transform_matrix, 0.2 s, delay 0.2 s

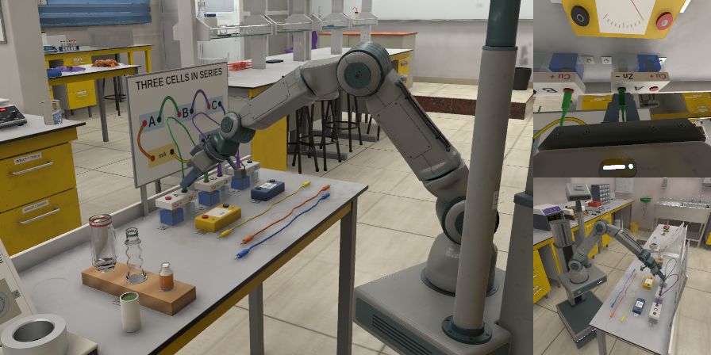R 628 396 97, 57 40 -72, -57 82 0, 10. Base. Camera -609 926 530, 81 -51 -30, -54 -84 -2
matrix: -0.586 -0.571 0.574 0.628 -0.410 0.821 0.398 0.396 -0.699 -0.002 -0.715 0.097; gripper: 0.010
base: 0.000 0.000 0.000

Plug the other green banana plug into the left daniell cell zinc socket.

matrix: -0.602 -0.572 0.557 0.629 -0.420 0.820 0.388 0.398 -0.679 0.000 -0.735 0.097; gripper: 0.000
